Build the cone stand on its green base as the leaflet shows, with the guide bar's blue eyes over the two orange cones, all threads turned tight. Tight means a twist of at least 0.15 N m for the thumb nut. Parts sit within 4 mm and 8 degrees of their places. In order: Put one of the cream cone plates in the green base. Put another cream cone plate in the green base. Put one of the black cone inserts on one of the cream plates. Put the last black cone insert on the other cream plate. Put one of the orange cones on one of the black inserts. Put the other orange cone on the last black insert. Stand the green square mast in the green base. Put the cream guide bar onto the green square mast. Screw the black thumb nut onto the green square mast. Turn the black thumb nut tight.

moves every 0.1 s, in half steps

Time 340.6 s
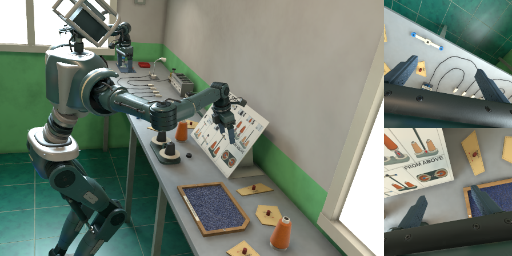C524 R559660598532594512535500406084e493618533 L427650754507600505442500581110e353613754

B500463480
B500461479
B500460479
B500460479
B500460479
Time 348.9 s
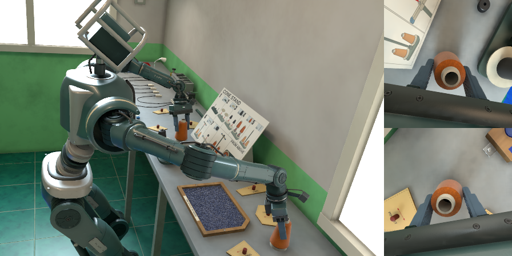C524 R603694501534594493483499401054e520621472 L514693678520594472418500442053e431625701

R497454501 L476402484500512500500
R496462499 L461406467499520502500
R497476501 L451414457499524502500
R500490500 L443424449499524502500e462476502
L440450446499522502500
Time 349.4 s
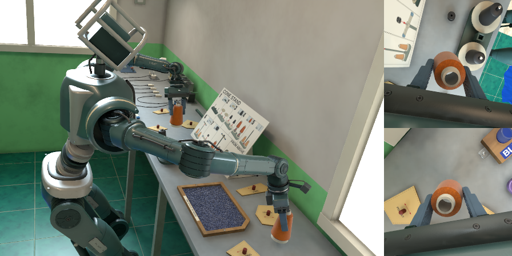C524 R603686501534594494483499401054e519619471 L504670669515594470410500456053e423619702

L445476450499518502500
L465494469
L486498488498504499500
hold
hold
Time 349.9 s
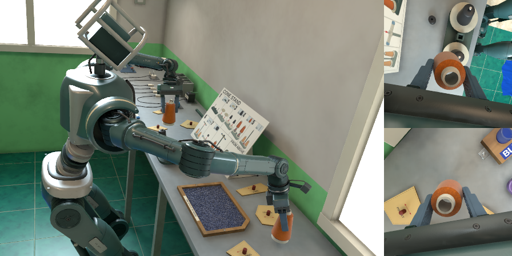C524 R603686501534594494483499401054e519618471 L496667662512594468407500464053e418619702

L488500480
L477502461
L472504457
L477506465
L487510480499500502500
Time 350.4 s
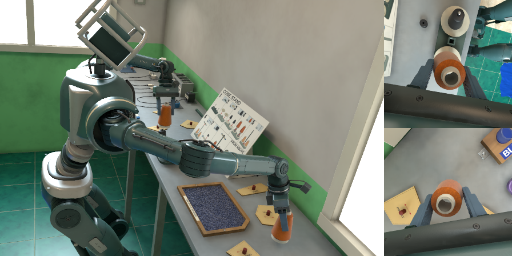C524 R603686501534594494483500401054e519618471 L492668655512594468407500464053e416619702

L494514489
L499518497
L500520500
L500520500
L498520499
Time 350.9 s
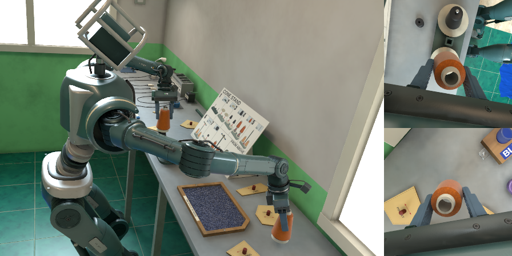C524 R603686501534594494483499401054e519618471 L491673653511594468407499464053e417621702

L500512500
hold
L500500500
hold
L500504500
L500528500
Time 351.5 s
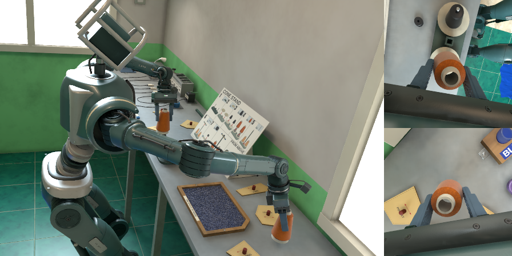C524 R603686501534594494483499401054e519618471 L491675653511594468407499464053e417621702

L500552500
L498558499
L498546499
L500526500
Le500494500
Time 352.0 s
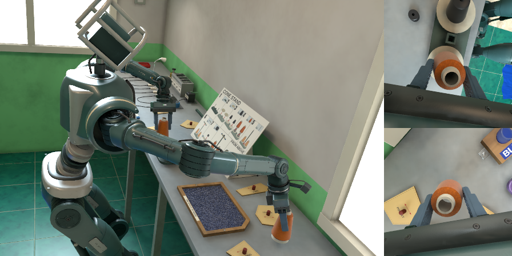C524 R603686501534594494483499401054e519618471 L491686653511594468407499464053e418624702

L499504502
hold
hold
L500504500500500500519
hold
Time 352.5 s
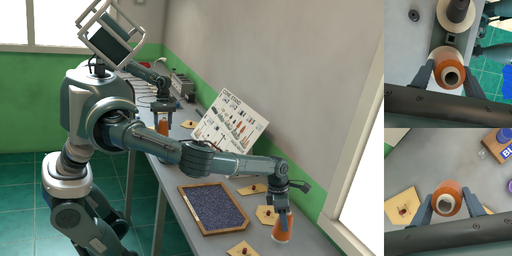C524 R603686500534594494483500401054e519619471 L491686653511594468407499464057e418623702

hold
hold
L499500502
hold
hold
hold
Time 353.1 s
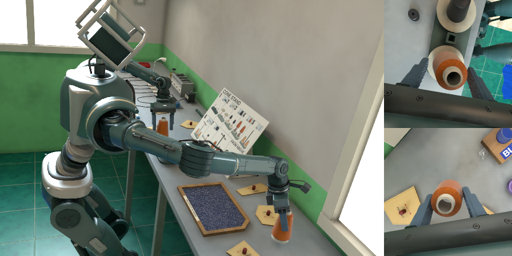C524 R603686501534594494483499401054e519618471 L491686654511594468407499464072e418623702

R477484530501492503500 L500472500
R455470559501484503500 L500446500
R440460579499480502500 L500428500
R437462582499480504500e494478498 L500428500
R438460585500478504500e499476504 L502434501
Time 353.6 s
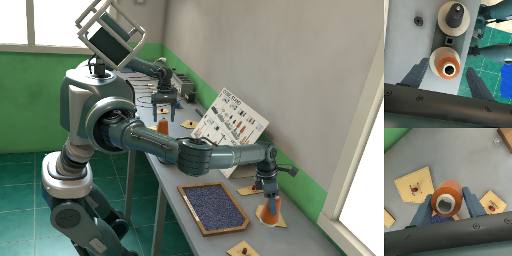C524 R592679515533594498496499400054e517615469 L491673653512594468407499464072e416621702

R437458587500478504500e501478507 L502448501
R436458584501478503500e504482510 L500470500
R435458586501478503500e507478516
R436460584501478503500e509474521
R437458587499478502500
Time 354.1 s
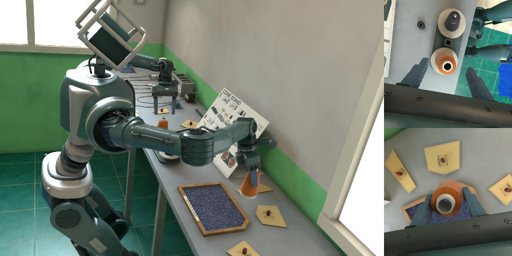C524 R576668537531595504516499401054e519609472 L491666653511594468407499464072e417619702

R438460585499478502500
R435464586499478502500
R435470588502478501500
R435474588502478501500
R434482590502478501500e519474555
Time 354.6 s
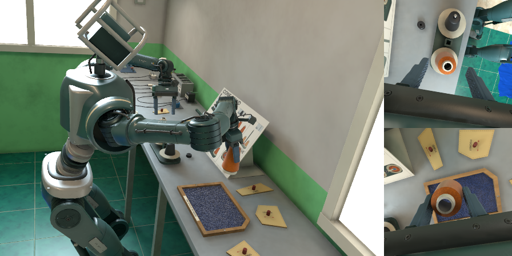C524 R559659560529595510535499406054e523603483 L491666654511594468407499464072e417619702

R431490591502478501500e519472561
R431498591502478501500e518478568
R432504589502478501500e519484572
R434510590503478499500
R434512590501478498500
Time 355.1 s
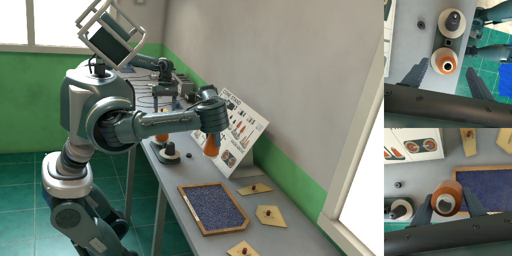C524 R542659584527595517553500415054e528598501 L491666654511594468407499464072e417619702

R432514589501478498500
R432514589503478499500
R434512590503478499500e499496588
R434512590503478499500e493496592
R432512589503478497500e489500592
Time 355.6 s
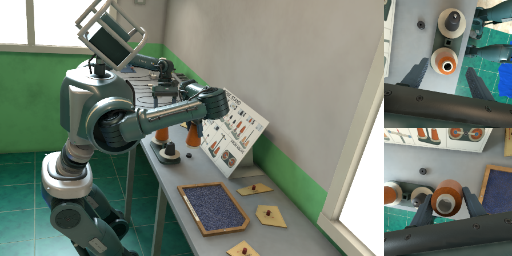C524 R526663605524595522567500426054e529597525 L491666653511594468407499464072e417619702

R435514586503478497500e487504587
R444512576503480497500
R454508561501484498500
R473504535
R491502512
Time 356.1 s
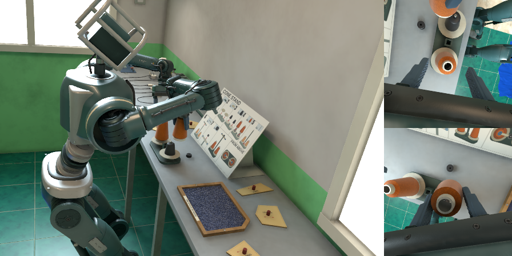C524 R512666625522594527578499438054e526598543 L491666654511594468407499464072e417619702

hold
hold
R474500494
R451504489
R454508490
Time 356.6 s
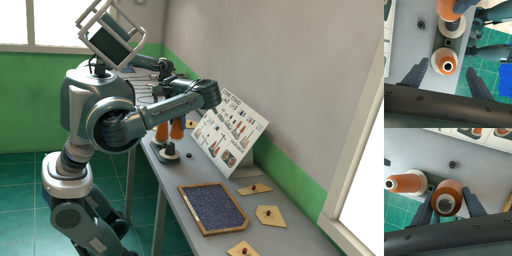C524 R506666625522594527578499438054e525598544 L491666654511594468407499464072e417619702

R478514496
R494520498
R498524499
R498524499
R498522499
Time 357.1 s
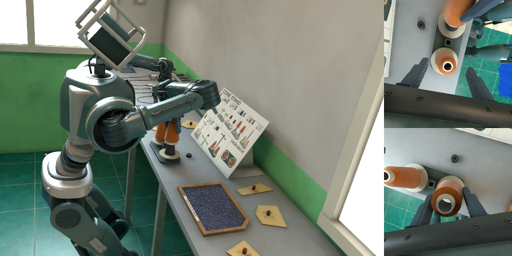C524 R504671624522594527578499438054e525599546 L491666654511594468407499464072e417619702

R498514499
hold
R500500500
hold
R500504500
R500528500
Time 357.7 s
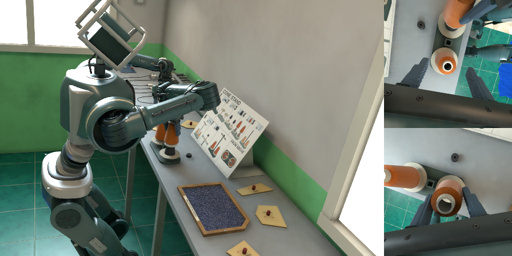C524 R503673624522594527578499438054e525601546 L491666654511594468407499464072e417619702

R500552500
R500558500
R500546500
R498526499
hold
